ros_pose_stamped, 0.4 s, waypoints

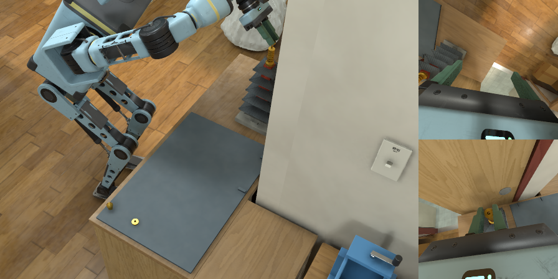R 693 -64 1128, 69 -22 -69, -30 -95 0, 19. L 567 162 1130, 0 0 -100, 0 100 0, 110. Base. Camera 854 -1401 2143, -17 64 -75, 96 29 2
right_pose: {position: {x: 0.6929, y: -0.0640, z: 1.1283}, orientation: {x: 0.907, y: -0.139, z: 0.391, w: 0.062}}
right_gripper: {position: 0.0194}
left_pose: {position: {x: 0.5665, y: 0.1621, z: 1.1301}, orientation: {x: -0.001, y: -1.000, z: 0.000, w: 0.000}}
left_gripper: {position: 0.1100}
base: {forward: 0.0000, left: 0.0000, turn_left: 0.000}

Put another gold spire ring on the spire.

right_pose: {position: {x: 0.6926, y: -0.0648, z: 1.1118}, orientation: {x: 0.907, y: -0.139, z: 0.392, w: 0.062}}
right_gripper: {position: 0.0096}
